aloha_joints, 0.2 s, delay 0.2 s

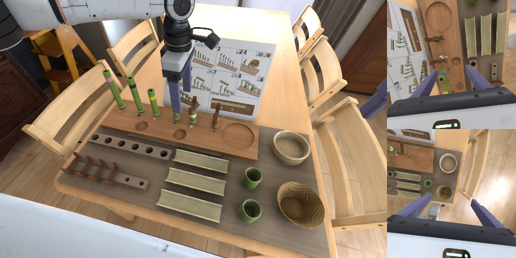R joints 129 56 -104 104 115 -103 48, 409 -285 1074, 0 0 -100, 0 -100 0, 128. L joints 102 28 -104 80 102 -83 -41, 536 153 908, 1 0 -100, -100 2 -1, 90. Torso joints 317. Base. Head 14 52. Camera 143 18 1279, 60 15 -79, 24 -97 0
[1.785, 0.487, -1.824, 1.396, 1.779, -1.454, -0.715, 0.70, 2.247, 0.979, -1.811, 1.807, 2.011, -1.800, 0.833, 1.00, 0.317, 0.000, 0.000, 0.000, 0.246, 0.907]

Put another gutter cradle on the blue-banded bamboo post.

[1.839, 0.752, -1.856, 1.817, 1.739, -1.431, -0.563, 0.70, 2.247, 0.979, -1.812, 1.808, 2.010, -1.799, 0.834, 1.00, 0.317, 0.000, 0.000, 0.000, 0.247, 0.905]
